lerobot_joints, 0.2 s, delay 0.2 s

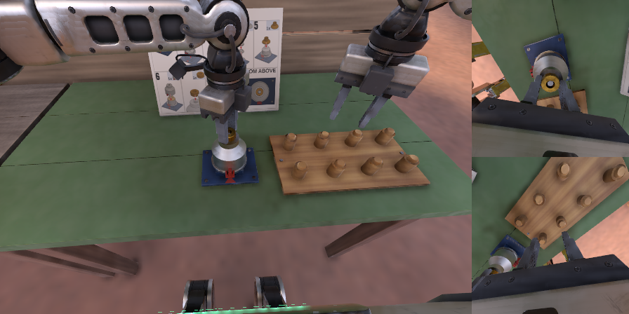R joints 110 58 -100 111 -78 93 -98, 405 -249 177, 0 0 -100, -50 -87 0, 45. L joints 99 15 -95 93 -82 87 140, 419 1 133, 0 0 -100, 89 -46 0, 34. Torso joints 378. Base. Head -3 52. Camera 115 -3 424, 62 -3 -78, -4 -100 0
{"right_j1.pos": 109.9, "right_j2.pos": 58.1, "right_j3.pos": -99.9, "right_j4.pos": 111.3, "right_j5.pos": -78.0, "right_j6.pos": 92.9, "right_j7.pos": -97.6, "right_grip.pos": 41, "left_j1.pos": 98.6, "left_j2.pos": 14.7, "left_j3.pos": -94.7, "left_j4.pos": 93.2, "left_j5.pos": -81.8, "left_j6.pos": 87.0, "left_j7.pos": 140.4, "left_grip.pos": 31, "t1.pos": 377.7, "forward.pos": 0.0, "left.pos": 0.0, "turn_left.pos": 0.0, "pan.pos": -2.6, "tilt.pos": 51.7}

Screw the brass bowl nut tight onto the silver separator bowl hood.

{"right_j1.pos": 109.9, "right_j2.pos": 58.1, "right_j3.pos": -99.9, "right_j4.pos": 111.3, "right_j5.pos": -78.0, "right_j6.pos": 92.9, "right_j7.pos": -97.6, "right_grip.pos": 41, "left_j1.pos": 97.4, "left_j2.pos": 14.6, "left_j3.pos": -93.2, "left_j4.pos": 93.1, "left_j5.pos": -83.0, "left_j6.pos": 88.3, "left_j7.pos": 106.7, "left_grip.pos": 23, "t1.pos": 377.6, "forward.pos": -0.1, "left.pos": 0.0, "turn_left.pos": 0.0, "pan.pos": -2.5, "tilt.pos": 51.6}
